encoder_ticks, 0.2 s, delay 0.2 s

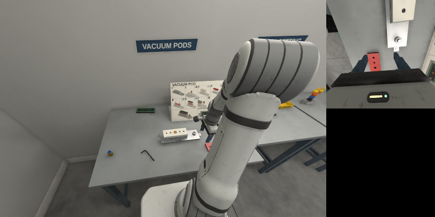R joints 29 13 132 1 35 -119, 384 -177 99, 0 1 -100, 100 -2 0, 76. Torso joints 513. Base. Camera 6 138 691, 74 -11 -67, -15 -99 0
2380,2198,3550,2063,2448,694,76,513,0,0,2048

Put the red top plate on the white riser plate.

2539,2280,3524,2055,2389,547,76,513,0,0,2048
